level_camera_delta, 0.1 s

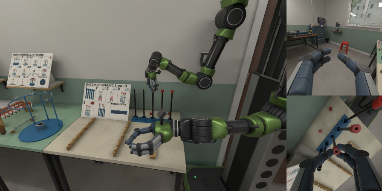R 60 372 965, 11 99 -1, 57 -7 -82, 5, tips 0 -9 142, 12 15 146, -12 11 146. L -40 320 348, -87 8 -48, -48 3 88, 16, tips 0 17 146, 12 -16 147, -12 -16 146. Base. Camera 1364, -1 40 92, 100 2 0

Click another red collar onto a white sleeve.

R501493501500500500495t500526485i500474488m500476488 L500500500500500500501t500500500i500500500m500501500 B500500500
